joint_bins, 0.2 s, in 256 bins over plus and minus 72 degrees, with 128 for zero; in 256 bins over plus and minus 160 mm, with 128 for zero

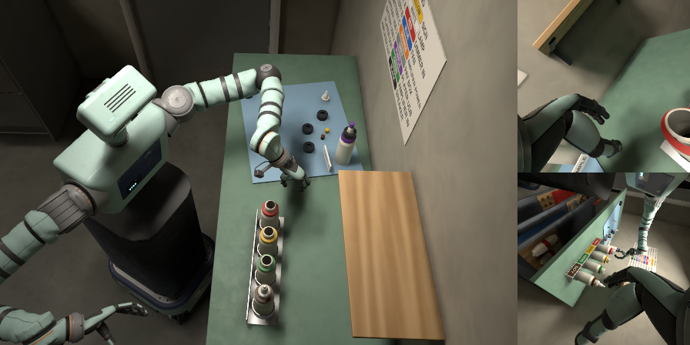R joints -30 78 53 122 146 -59 -94, 406 -377 247, 84 9 -53, -11 99 0, 81, tips 13 -10 103, 18 89 104, 3 90 105. L joints 83 73 -58 120 96 -108 117, 521 230 185, 0 0 -100, -95 -30 0, 38, tips 13 -14 105, 20 -65 105, 5 -65 105. Torso joints 204. Base. Camera 792 -420 1306, -29 47 -83, 85 53 0

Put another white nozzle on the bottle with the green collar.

128 128 128 128 128 128 128 255 128 128 128 128 128 128 128 128 128 120 139 127 135 124 131 136 119 128 128 128 128 128 128 128 128 128 128 128 128 128
